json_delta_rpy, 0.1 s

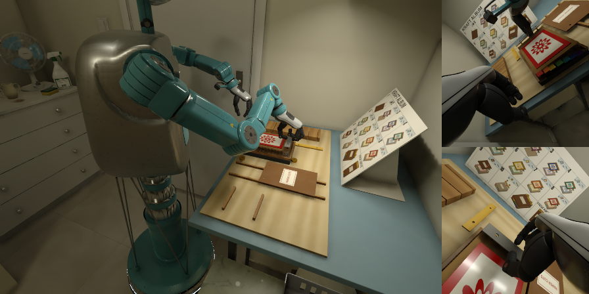R 564 -48 78, 2 3 -100, 81 -59 0, 9, tips 18 30 106, 18 63 108, 7 45 63. L 433 200 112, 0 0 -100, -86 50 0, 16, tips 16 -31 124, 21 -62 125, 4 -62 125. Base. Camera 111 -770 540, 18 83 -52, 98 -22 -1

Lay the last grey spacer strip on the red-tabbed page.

{"right": {"position": {"x": 0.3, "y": 0.1, "z": -0.7}, "grip": 0.00}}
